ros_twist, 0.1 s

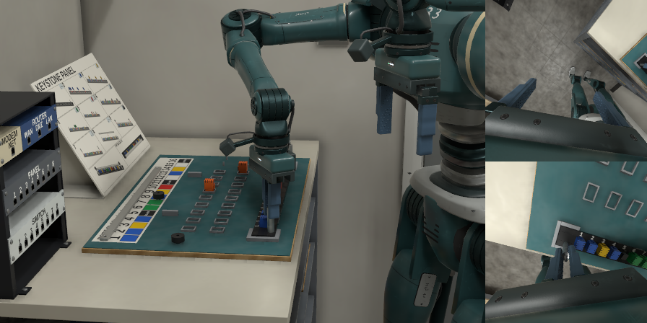R 371 -65 945, 1 0 -100, 9 -100 0, 12. L 292 297 1180, 0 0 -100, 0 -100 0, 110. Base. Camera 837 1287 1487, -28 -91 -30, -96 30 -2

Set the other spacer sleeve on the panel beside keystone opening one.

right_twist: {linear: {x: 0.000, y: 0.000, z: 0.000}, angular: {x: 0.00, y: 0.00, z: 0.00}}
right_gripper: {position: 0.030}
left_twist: {linear: {x: 0.000, y: 0.000, z: 0.000}, angular: {x: 0.00, y: 0.00, z: 0.00}}
left_gripper: {position: 0.110}
cmd_vel: {linear: {x: 0.000, y: 0.000}, angular: {z: 0.00}}
